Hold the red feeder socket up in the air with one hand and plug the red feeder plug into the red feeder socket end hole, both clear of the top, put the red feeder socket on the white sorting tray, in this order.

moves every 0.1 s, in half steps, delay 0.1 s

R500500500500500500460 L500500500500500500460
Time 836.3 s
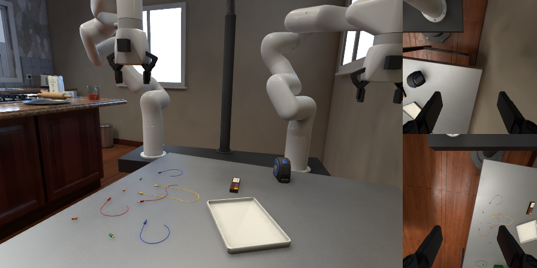C512 R444505451500600500597500477089e396468541 L632514431500600500597500478089e581460525

R500500500500514500460 L496500499500502500460
R500500500500534500460 L488500496500504500460
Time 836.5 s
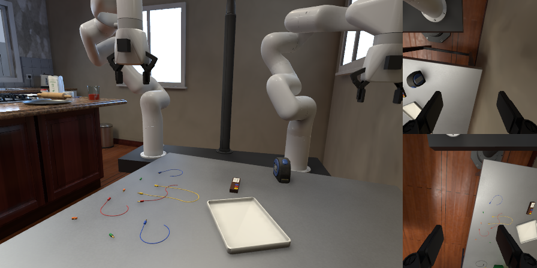C512 R444505451500600500596500471063e396468541 L631514431500600500597500477067e581460525

R502500500500564500460 L469502491500506500460
R500500500500592500465 L446506485500510500461
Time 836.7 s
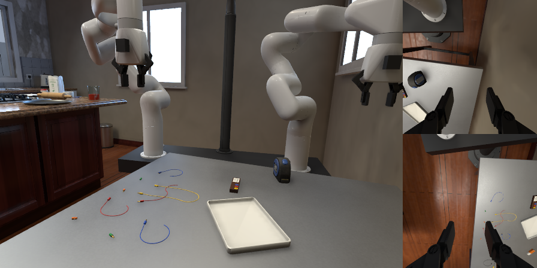C512 R444505451500600500589500455033e399466543 L629514430500600500597500475037e581460525

R500500500500608500500e542476527 L427510478500516500500
R500500500500614500500e541478525 L415514474500518500500
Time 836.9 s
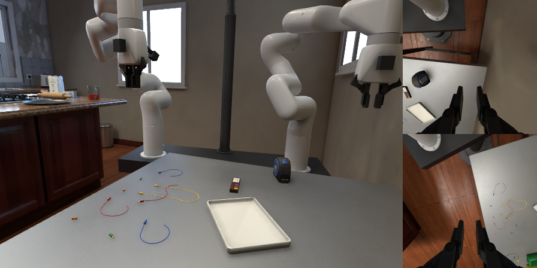C512 R444505451500600500567500425018e404464546 L622515429500600500596500470018e581461527

R500502500500606500500 L411516473500520500500
R500500502500594500500 L411518473500520500500
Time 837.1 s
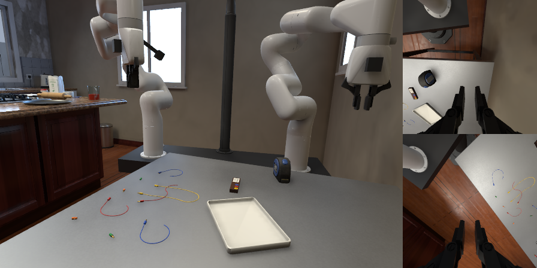C512 R444505451500600500534500406018e408462548 L613517426500600500593500464018e582461528

R499500496500576500500 L407518473500520500500
R499500492500556500500 L409518473500518502500
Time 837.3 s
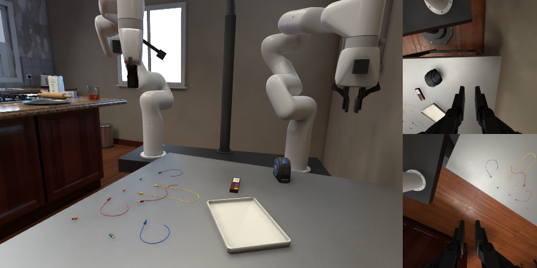C512 R444505450500600500506500400018e412460550 L603519423501600500591500458018e583461528

R502508478500544500500 L409516473498520502500
R500518460498540500500 L409518473500520502500
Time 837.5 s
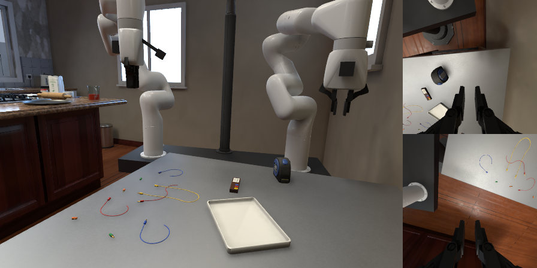C512 R444505449500600500489500401018e414459549 L594520421500600500587500451018e584460527

R501534445500538500500 L407518471500520500500
R498544437500540500500 L409518471500518500500
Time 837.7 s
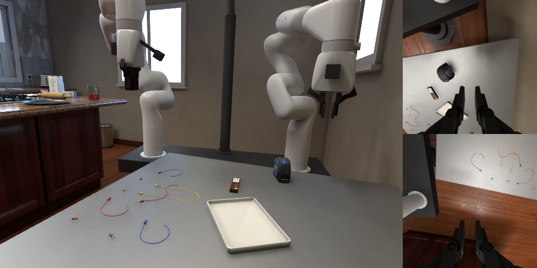C512 R444508443500600500476500403018e419457546 L584522418500600500584500445018e585459524

R499552433500540500500 L409518473500520500500
R501556433498538500500 L411516473500520502500
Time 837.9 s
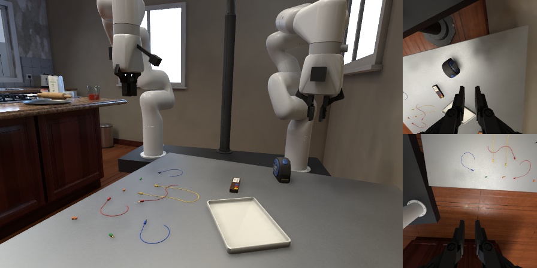C512 R444514436500600501462501408018e424454541 L575524415501600501580500440018e586457521

R501556433498538500500 L409516473498520502500
R501554431498540500500 L411516473498518502500
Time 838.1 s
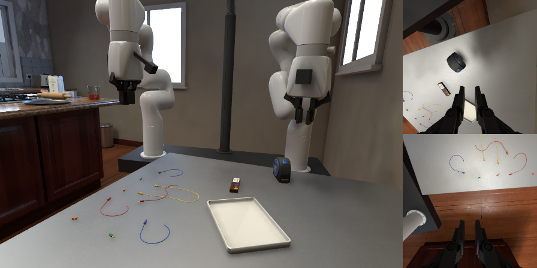C512 R444519430500600501450501414018e430453535 L566526412500600500575500434018e588456517

R501554431498540500500 L409518473500520500500
R501556433498540500500 L411518471500520500500
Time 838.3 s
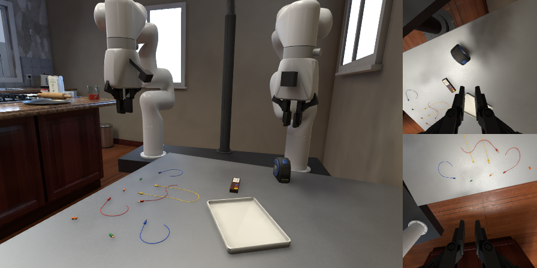C512 R444525423500600501438500422018e437453528 L557528410500600500571500429018e589454511

R501556433498538500500 L409518471500520500500
R501558431498540500500 L407516473498520502500
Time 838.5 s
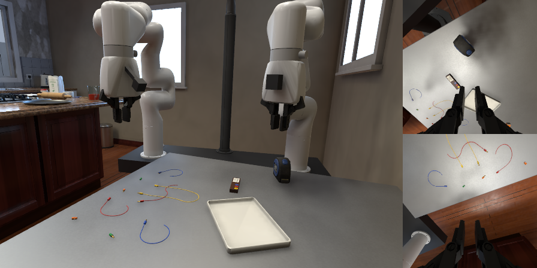C512 R444530416500600501427500431018e444454521 L547529407501600500565500424018e591453503

R501556431498540500500e573526427 L409518473498520502500
R501554433498540500500 L411518473500520500500
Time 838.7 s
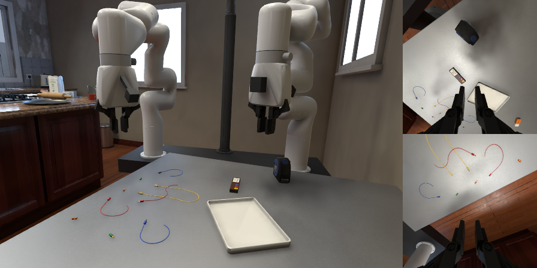C512 R444537407500600501416500446018e451456514 L536532404500600500558500419018e594453494

R503554430498538500500 L409518473500520500500
R501556431498538500500 L409518471500518500500
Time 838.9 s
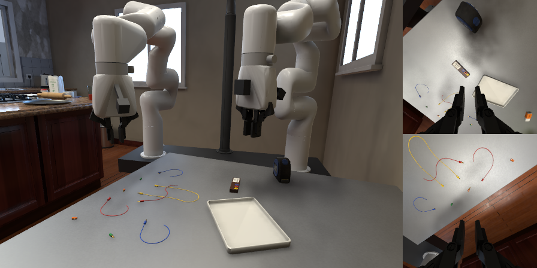C512 R445542402500600501411500454018e458460506 L529533402501600501554500416018e597454482

R501556433498540500500 L407516475498520502500
R501556431498540500500 L407518473498520502500
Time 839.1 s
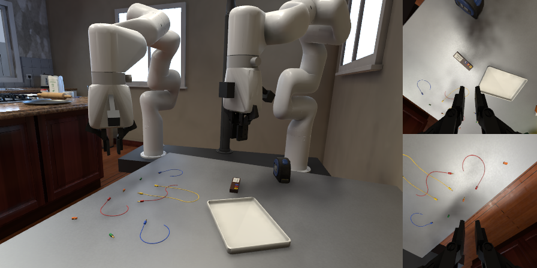C512 R444547395500600500405500467018e461465499 L519535399500600500548500412018e597458470

R502558436500540500500 L415518474498520500500
R502554439500538500500 L419518477500520500500
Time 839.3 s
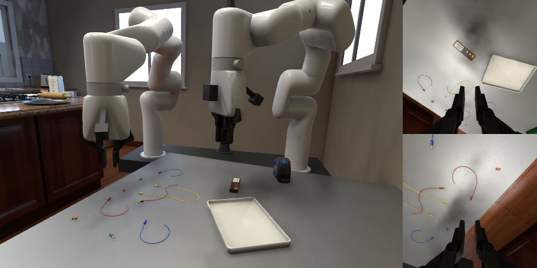C512 R445554387500600501401500485018e464471491 L508537396500600500540500408018e594463462

R499554453498538500500 L438518482500518500500
R501550472498534500500 L463516488498516500500
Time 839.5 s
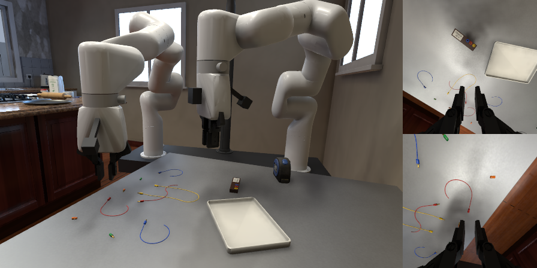C512 R445559383500600501400500494018e464476486 L503538394500600501536501407018e590467456

R500536488498526500500 L485510493498512500500
R501522496498516500500 L494506497498508502500
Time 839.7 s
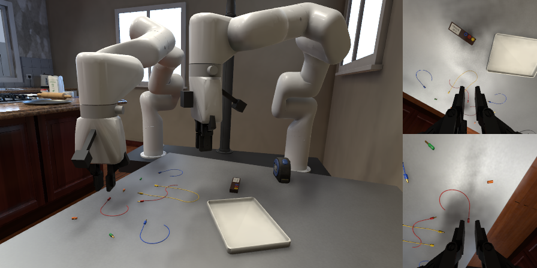C512 R445563382500600501400500505018e465479484 L501539394500600500531500405018e588469454

R502508500498508500500
R502504502500504500500
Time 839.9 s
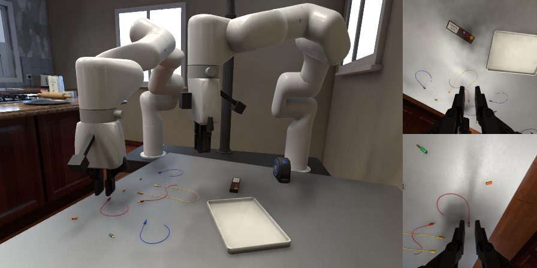C512 R445564382500600500400500508018e465479484 L501540394500600500530500405018e589469454

R500500500
hold
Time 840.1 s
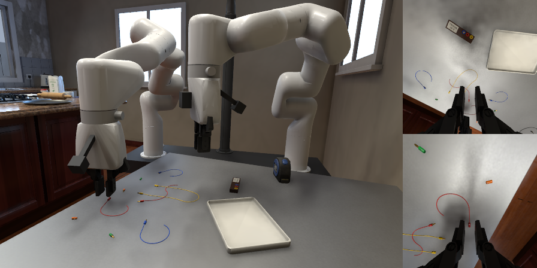C512 R445564382500600500400500509018e465479484 L501540394500600499530500405018e589469455

hold
R500504500 L500500500
R502508500
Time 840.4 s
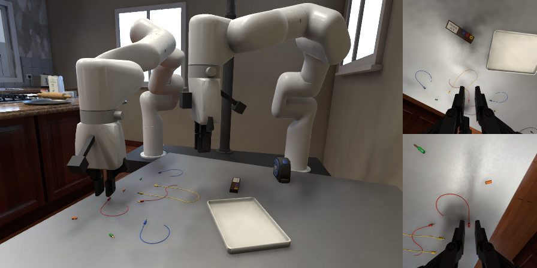C512 R445564381500600500400500509018e465479484 L501540394500600499530500405018e589469455

R502518500
R502524500
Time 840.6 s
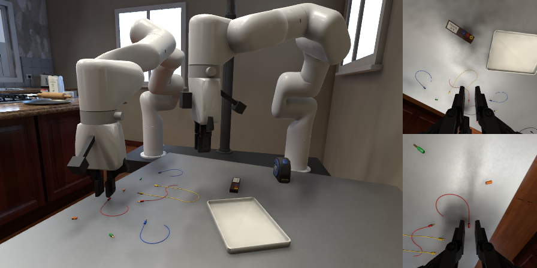C512 R445565382500600500400500509018e466479483 L501540394500600499530500405018e589469455

R502526500e509510495
R502518500e509508497
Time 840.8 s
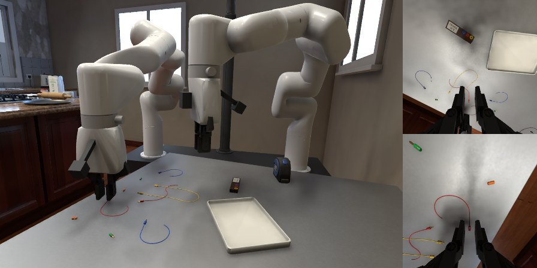C512 R445568382500600500400500509018e466480483 L501540394500600499530500405018e589469455

R502510500e506506499
R500504500
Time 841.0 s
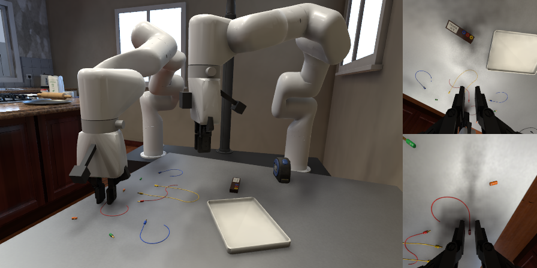C512 R445570382500600500400500509018e467481483 L501540394500600499530500405018e589469455

hold
hold
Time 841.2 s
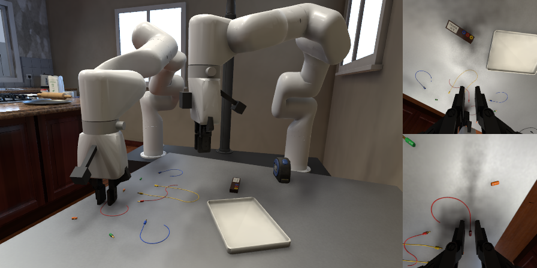C512 R445570382500600500400500509018e467481483 L501540394500600499530500405018e589469455

R498502500500500500491
R498502500500500500491
R498502500500500500492
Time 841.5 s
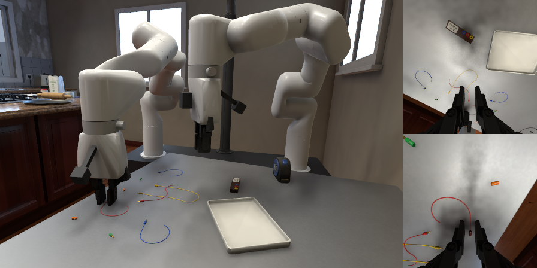C512 R445570382500600500400500509012e467481482 L501540394500600499530500405018e589469455

R502502500500500500492
hold
